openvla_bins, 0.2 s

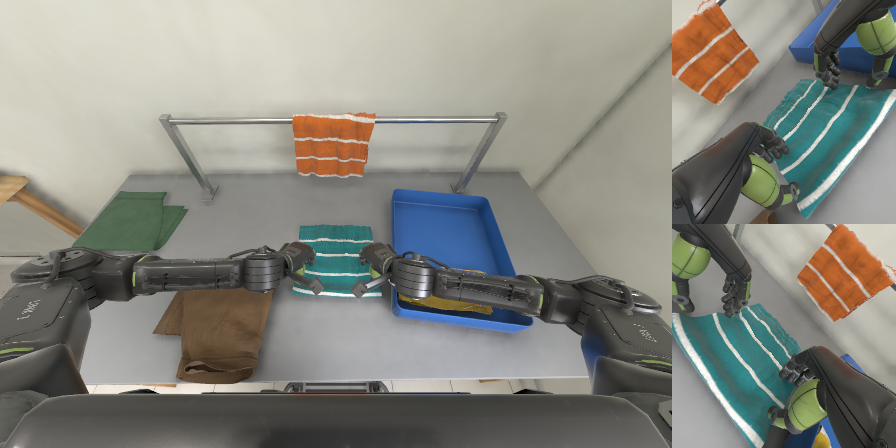R 92 130 641, -3 56 83, -32 -79 52, 43, tips 15 18 124, 21 75 125, 4 76 125, -13 77 122, -27 79 109. L -87 131 639, 1 60 80, -35 75 -56, 43, tips 15 -18 124, 21 -76 126, 4 -76 126, -13 -76 122, -27 -79 109. Base. Head 0 52. Camera 651, 0 -61 -79

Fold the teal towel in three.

128 145 121 127 127 127 115 128 127 128 128 128 128 128 128 128 128 128 128 128 128 128 128 142 123 134 129 127 113 128 128 128 128 128 128 128 128 128 128 128 128 128 128 128 128 128 128 128 128
